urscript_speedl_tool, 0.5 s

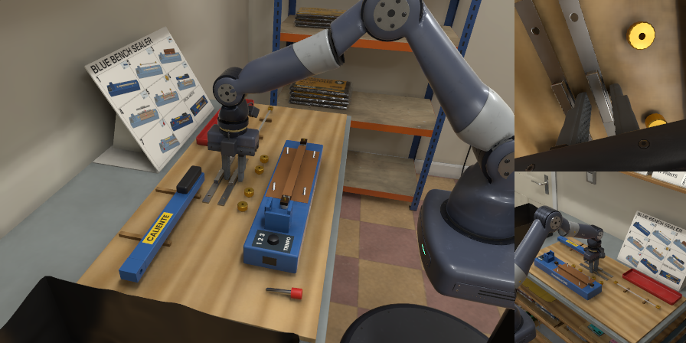R -46 520 789, 0 100 0, 97 0 -24, 24. Base. Camera 1408, 1 54 84, 100 -2 0

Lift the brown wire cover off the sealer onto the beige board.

speedl(in_tool([0.000, 0.006, -0.061, 0.00, 0.00, 0.00]), a=5)
rq_move(176)
set_base([0.000, 0.000, 0.000])
